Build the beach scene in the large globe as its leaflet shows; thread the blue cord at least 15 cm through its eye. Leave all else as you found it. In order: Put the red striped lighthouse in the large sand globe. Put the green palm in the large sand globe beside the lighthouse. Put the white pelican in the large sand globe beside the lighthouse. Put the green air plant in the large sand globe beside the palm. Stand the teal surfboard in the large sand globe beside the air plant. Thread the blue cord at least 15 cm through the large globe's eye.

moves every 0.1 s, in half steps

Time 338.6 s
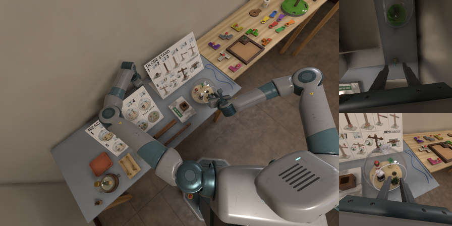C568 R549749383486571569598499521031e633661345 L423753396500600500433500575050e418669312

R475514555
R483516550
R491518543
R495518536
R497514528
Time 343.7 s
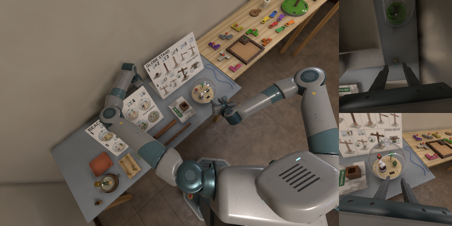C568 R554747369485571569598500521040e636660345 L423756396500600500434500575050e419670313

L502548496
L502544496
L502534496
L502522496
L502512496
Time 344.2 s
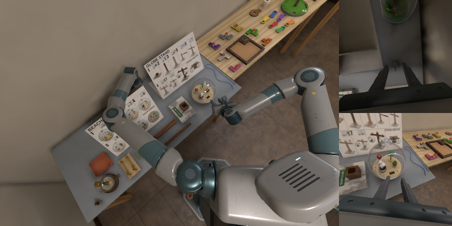C568 R554747369485571569598500521040e636660345 L423765396500600500435500576050e420674313

hold
hold
hold
L501496498500500500460
L501496498500500500460
L503496499500500500464
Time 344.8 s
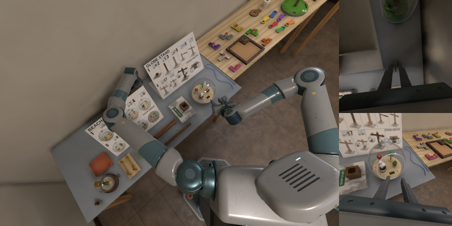C568 R554747369485571569598500521040e636660345 L423766396500600500435500576010e420674314

hold
hold
L502496496
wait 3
R511498497 L501490498
R521496495 L501478498
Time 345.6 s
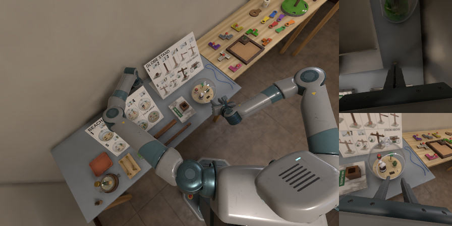C568 R554747369485571569598500521040e636660344 L423765396500600500435500576003e420674314

R540496492 L502452496
R558494490 L505424496e494468494
R570494492500496500500 L505394496e491456491
R574496501500490500500 L507374495501500498500e490450493
R575498513500482500500 L507360495
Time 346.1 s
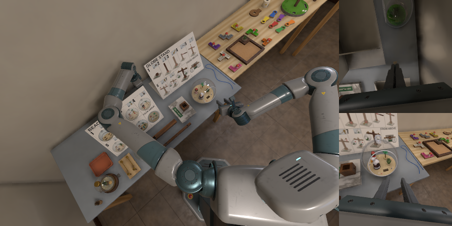C568 R565747369484571569597500523040e647658343 L424750396500600500435500576003e418668311

R571500524500474500500 L507354495501498498500
R568500534500468500500 L508354493
R568502539500464500500 L514360494
R570502539500462500500e620484446 L536384497
R568502539502462501500e614492443 L563410502
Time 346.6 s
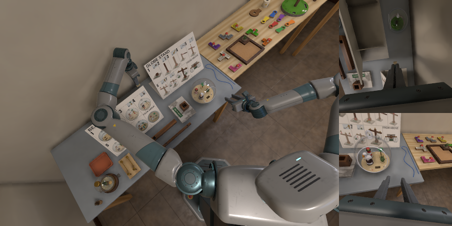C568 R577747374472571564591500541040e670653334 L425724395501600501434500575003e416659309

R566502538502462501500e600490445 L596446506
R563500538502464501500 L623472511e529484536
R552500530500470500500 L639492511e536488547
R539500521500478500500 L646498512
L648500511
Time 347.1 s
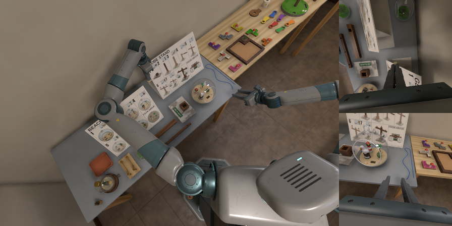C568 R590748382456571555578500563040e685649325 L449716397500600501434499575003e421655316

R512498504500494500500 L648500511
L648500511501502498500
L648500511e562496563
L650500512e568494564
L650500512e574492565
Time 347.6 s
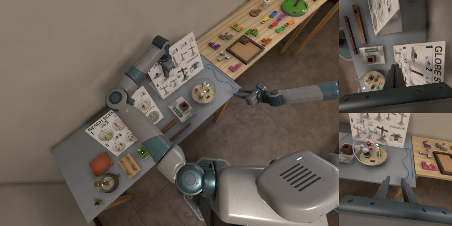C568 R591748383454571554576500565040e686648324 L479716400501600501435500576003e432654328

L650500512e582496567
L647500513e586498564
L647500513e593500563
L647500513501500498500e597500561
L648500511e606500561
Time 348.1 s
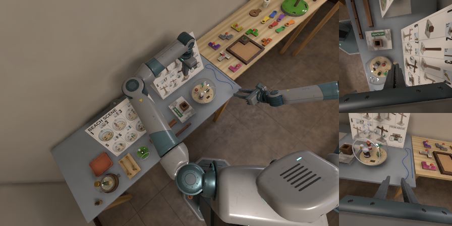C568 R591748383454571554576500565040e686648324 L509717403501600501434500576003e450653341

L648500511e609498556
L648502511501502498500
L647502513
L647502513
L646502512
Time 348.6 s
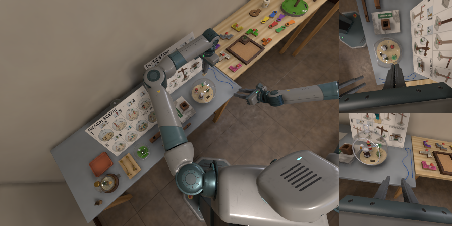C568 R591748383454571554576500565040e686648324 L539718406501600501435500576003e473653351

L636512509e624504530
L622530509
L596562504
R499498497 L571592499502500501500
L548618496
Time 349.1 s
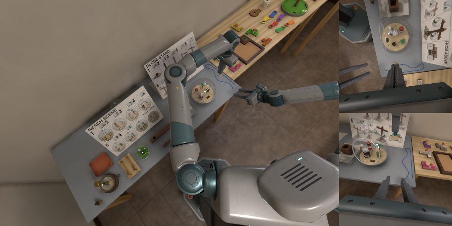C568 R592748383454571554576500565040e686648324 L563726408501600501435500576003e494657356

L537632495500500500500
L532636492e546582502
L530636491500500500500e548580499
L525622491e545570497
L520606492e540562497
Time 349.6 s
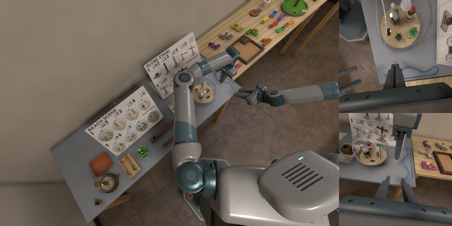C568 R592748383454571554576500565040e686648325 L570754407500600500435500576003e502673356

L512576495502500501500
L506550497
L501528498
L499516497
hold
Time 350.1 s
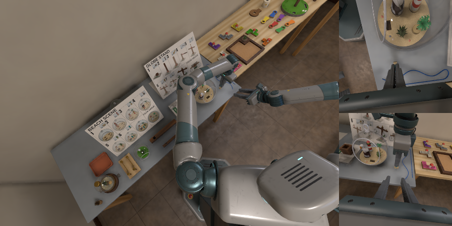C568 R592748383454571554576500565040e686648324 L572765407500600500435500576003e506679355

hold
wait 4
R496498498 L496500498
L495500497
hold
R496498498
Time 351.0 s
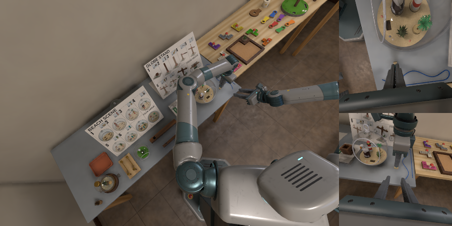C568 R591748383454571554576500565040e686648325 L572766407500600500435500576003e505680355

hold
hold
hold
L499498497500500500521
hold
hold
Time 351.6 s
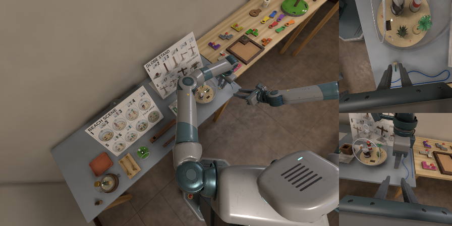C568 R591748383454571554576500565040e686649325 L572766406500600500435500576024e505680355

hold
L498492499
L498482499
L496462500500498500500
L495438502500494500500
L485418510500480500500
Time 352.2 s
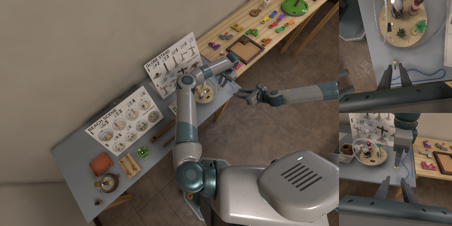C568 R591748383454571554576500565040e686649325 L571759407500600500434500575024e504677356

L475406525500464500500
L462404537500444500489e495452504
L452408547500430500500e496450503
R496498503 L446422550500418500500e496458500
R492500507 L442438549500412500500e499470502
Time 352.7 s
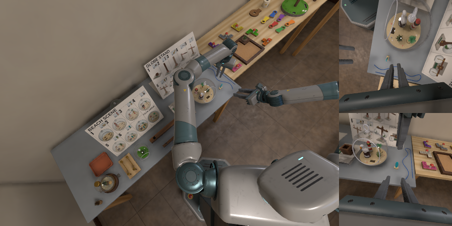C568 R591748383454571554576500565040e686648325 L563742416500600500408500540013e502667356

R482504517 L442456544500410500500e500480500
R471508530 L440466540500410500500
R460510540 L441472539501408498500
R456514549 L440476536501408498500
R452514551 L443478535500410500500
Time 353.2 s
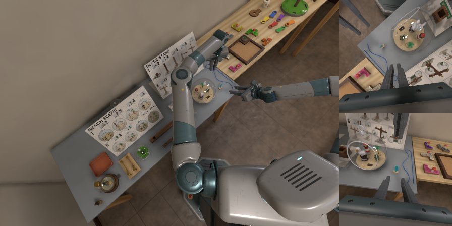C568 R586750390454571554576500565040e679649329 L553736424500600500402500482013e499664356

R453514550 L444478533500414500500
R461512543 L453480529500424500500
R470508531 L464484521502442501500e511492501
R480502521 L476488512502462501500
hold
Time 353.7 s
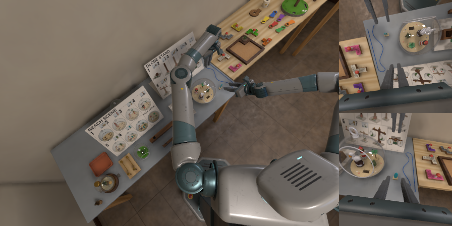C568 R578752399454571554576500565040e669651335 L543733430500600500423500437013e499662356

hold
hold
R501500498
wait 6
R501498498 L500498496
hold
hold
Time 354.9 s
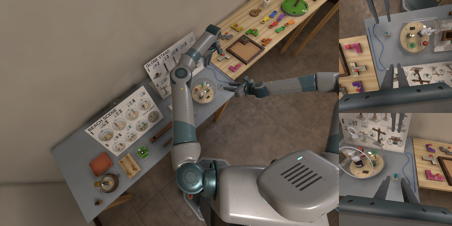C568 R578753399454571554576500565040e669651335 L543732430500600500424500435013e499662356

R495508504
R488520514
R477538526
R470550534
R469552536500500500500
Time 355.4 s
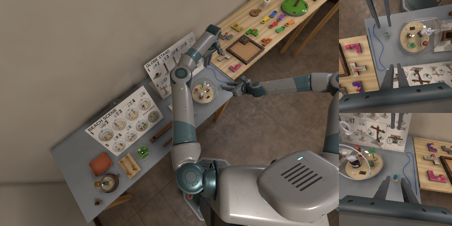C568 R575758403454571554576500565040e665656337 L543732430500600500424500435013e499662356

R472546531
R479532523
R485522515
R492512507
hold
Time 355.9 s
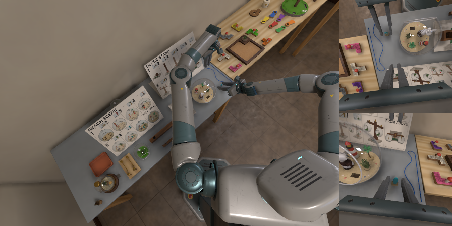C568 R571765408454571554576500565040e658662340 L543732430500600500424500435013e498662356

hold
hold
R499498497500500500461
hold
hold
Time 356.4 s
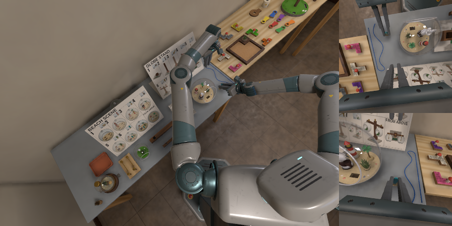C568 R571766408454571554576500565016e658662340 L543732430500600500424500435013e498662356

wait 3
R499490497
R502480492
R504464475502498501500 L500498496
R508450455
R508440430
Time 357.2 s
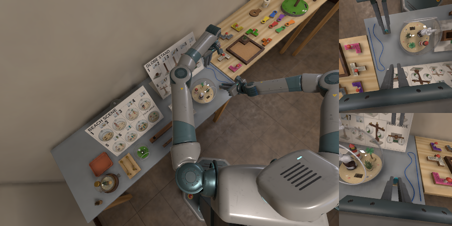C568 R571762406454571554576500565016e661659339 L543733430500600500424500435013e498662356

R508434409
R496440393501500503500e548478478
R479450387501502503500e533494486
R462464384501504503500
R446472389
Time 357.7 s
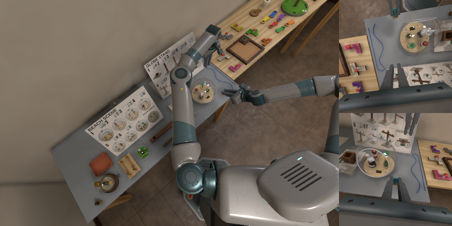C568 R569750385454569555576500564016e669654335 L543732430500600500424500435013e499662356

R436484400500502500500
R433490417498498499500
R443494442
R459498462
R477500479498498499500
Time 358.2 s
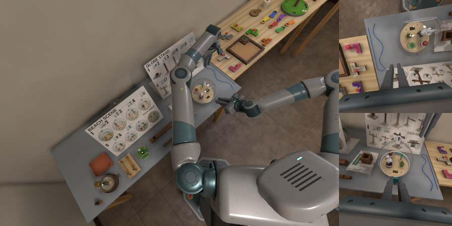C568 R557748370454570554576500565016e661657339 L543733430500600500424500435013e499662356

hold
hold
R499498497
hold
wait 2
R495498504
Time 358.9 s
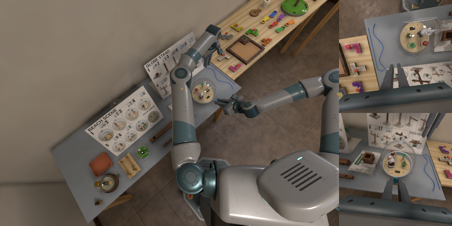C568 R556748369454570554576500565016e659657339 L543733430500600500424500435013e499662356

R489498512
R480498525
R469498536502502501500
R462500545
R460504549
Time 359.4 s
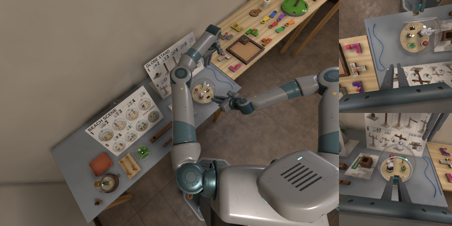C568 R551748375454570554576500565016e655656341 L543733430500600500424500435013e499662356

R463510548
R468516542
R477522535
R482524529
R489520521
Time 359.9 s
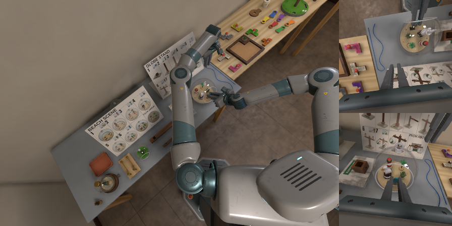C568 R545753384454570555577500564016e648658342 L543733430500600500424500435013e499662356

R493514512
hold
hold
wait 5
R501500498
R501504498
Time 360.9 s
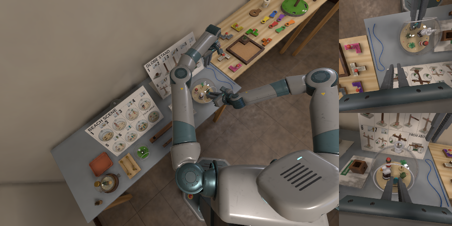C568 R545754385454570555577500564016e647660343 L543733430500600500424500435013e499662356

R501508498
R501510498
R501510498
R501510498
R501512498
